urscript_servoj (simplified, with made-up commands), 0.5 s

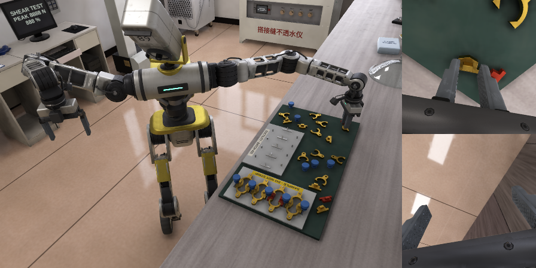R joints 12 115 14 117 -56 100 -149, 293 -362 297, 0 0 -100, 0 100 0, 110. L joints 102 108 -108 60 -90 83 -148, 154 736 46, 0 0 -100, -98 18 0, 26. Torso joints 360. Base. Camera 1114 31 881, -78 5 -63, 12 99 -8
right: servoj([0.2100, 2.0000, 0.2365, 2.0454, -0.9790, 1.7526, -2.6049])
right: rq_move(0)
left: servoj([1.7767, 1.8897, -1.8788, 1.0470, -1.5737, 1.4446, -2.5857])
left: rq_move(196)
set_torso([0.360])
set_base([0.000, 0.000, 0.0000])

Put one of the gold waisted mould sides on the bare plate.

left: servoj([1.7784, 1.8794, -1.9209, 1.0325, -1.5497, 1.4100, -2.5914])
